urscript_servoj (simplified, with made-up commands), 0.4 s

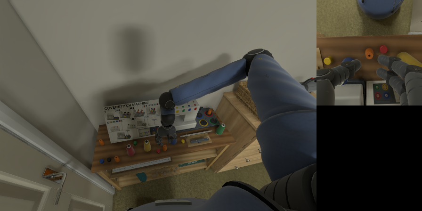R joints 88 38 -116 129 -69 -18 94, 516 -157 126, 1 1 -100, 11 99 1, 34, tips 0 -29 177, 15 27 178, -15 27 178. Torso joints 823. Base. Camera 136 -24 881, 69 -15 -71, -22 -98 0
servoj([1.5347, 0.6668, -2.0173, 2.2474, -1.2074, -0.3210, 1.6421])
rq_move(199)
set_thumb([0.000, -0.029, 0.177])
set_index([0.015, 0.027, 0.178])
set_middle([-0.015, 0.027, 0.178])
set_torso([0.823])
set_base([0.000, 0.000, 0.0000])

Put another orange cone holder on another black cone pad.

servoj([1.4534, 0.6614, -2.0366, 2.1825, -1.1630, -0.3859, 1.5761])
set_index([0.015, 0.028, 0.178])
set_base([0.000, 0.000, -0.0007])
